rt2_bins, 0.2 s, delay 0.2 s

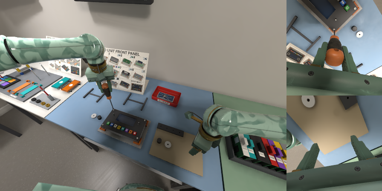R 318 -207 96, -1 -1 -100, 83 -56 -1, 73. L 502 232 217, 0 0 -100, -28 96 0, 31. Base. Camera 140 8 574, 69 7 -72, 10 -100 0

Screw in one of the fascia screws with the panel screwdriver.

0 128 128 128 128 128 128 85 128 128 123 128 128 131 255 128 128 128
